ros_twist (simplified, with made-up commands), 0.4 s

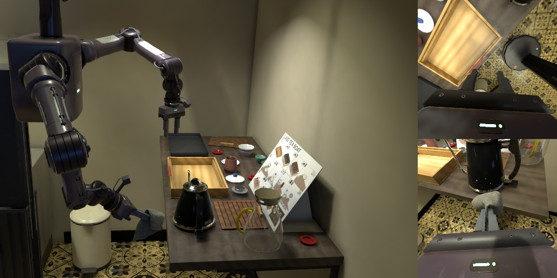R 368 -156 926, 76 31 -58, 38 -93 1, 4. L 474 224 1116, 0 0 -100, -80 -60 0, 46. Base. Camera 387 -1444 1640, 14 94 -31, 99 -13 6

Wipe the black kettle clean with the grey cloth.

right_twist: {linear: {x: 0.079, y: 0.104, z: -0.042}, angular: {x: 0.16, y: 0.02, z: -0.47}}
right_gripper: {position: 0.006}
left_twist: {linear: {x: 0.000, y: -0.001, z: 0.000}, angular: {x: 0.00, y: 0.00, z: 0.00}}
left_gripper: {position: 0.046}
cmd_vel: {linear: {x: 0.000, y: 0.000}, angular: {z: 0.000}}
